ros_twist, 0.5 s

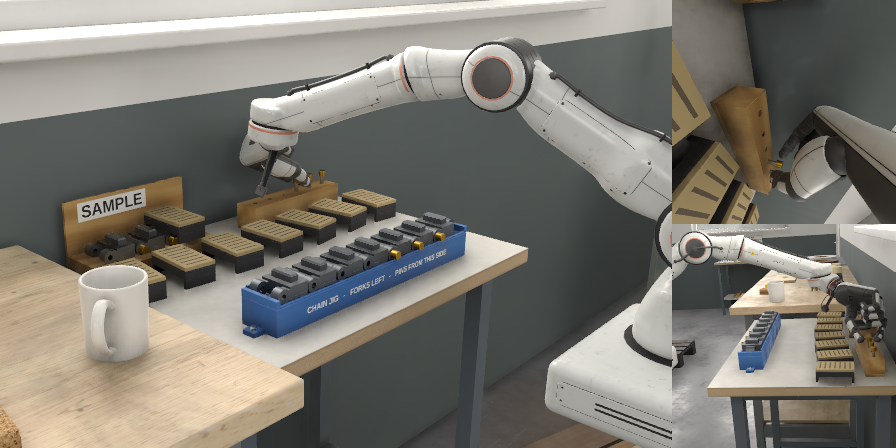R 885 -33 80, 3 -82 -57, 100 4 0, 12, tips 22 42 176, 22 90 178, 9 62 105, -14 57 94, -31 55 85. Base. Camera -285 1168 538, 63 -71 -32, -75 -66 2

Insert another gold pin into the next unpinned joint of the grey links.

twist: {linear: {x: 0.000, y: -0.002, z: -0.001}, angular: {x: 0.00, y: 0.00, z: 0.00}}
gripper: {position: 0.006}
thumb: {thumb_x: -0.002, thumb_y: 0.005, thumb_z: 0.000}
index: {index_x: 0.000, index_y: -0.008, index_z: 0.001}
middle: {middle_x: -0.002, middle_y: 0.000, middle_z: 0.000}
ring: {ring_x: 0.001, ring_y: 0.000, ring_z: -0.001}
little: {little_x: 0.003, little_y: 0.000, little_z: -0.001}
cmd_vel: {linear: {x: 0.000, y: 0.000}, angular: {z: 0.000}}
